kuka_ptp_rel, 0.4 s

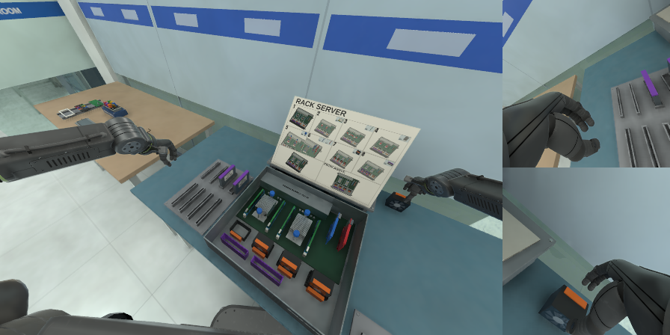R joints 89 65 -124 63 74 -29 51, 565 -576 85, 0 0 -100, 84 -54 0, 52, tips 12 7 104, 20 72 105, 6 71 105, -8 34 55, -18 33 50. L joints 113 69 -123 108 66 -49 50, 545 329 216, 0 0 -100, -100 0 0, 18, tips 13 -24 104, 20 -54 105, 6 -55 105, -8 -34 56, -18 -33 50. Torso joints 768. Base. Camera 134 6 633, 69 6 -72, 8 -100 0

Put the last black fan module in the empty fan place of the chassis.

R: PTP_REL {A1 -5.31, A2 -2.70, A3 0.87, A4 -4.66, A5 2.65, A6 4.07, A7 -1.71}
R: GRIP(52.1)
L: PTP_REL {A1 0.01, A2 0.05, A3 0.00, A4 0.04, A5 -0.02, A6 0.00, A7 0.00}
L: GRIP(17.8)
